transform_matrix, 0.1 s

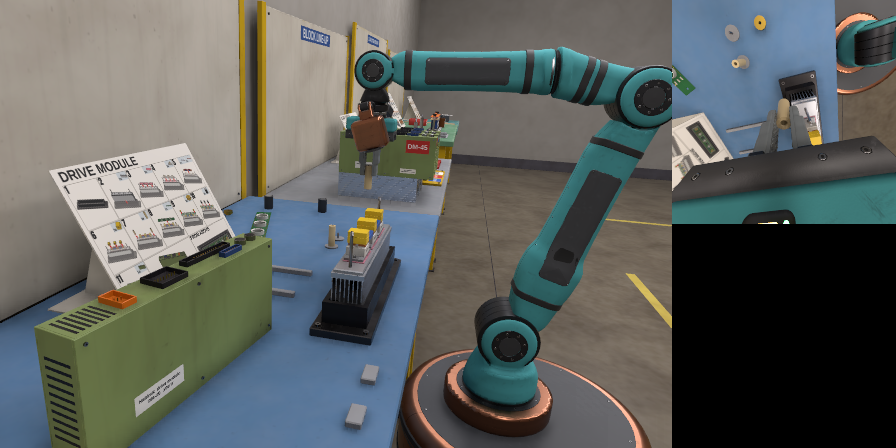R 419 -8 230, 1 -1 -100, -100 9 -1, 17. Camera 297 1130 433, 16 -95 -28, -98 -18 4
matrix: -0.086 -0.996 0.006 0.419 -0.996 0.085 -0.007 -0.008 0.006 -0.007 -1.000 0.230; gripper: 0.017

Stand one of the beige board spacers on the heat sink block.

matrix: -0.085 -0.996 0.002 0.392 -0.996 0.085 0.002 0.038 -0.002 -0.002 -1.000 0.251; gripper: 0.000
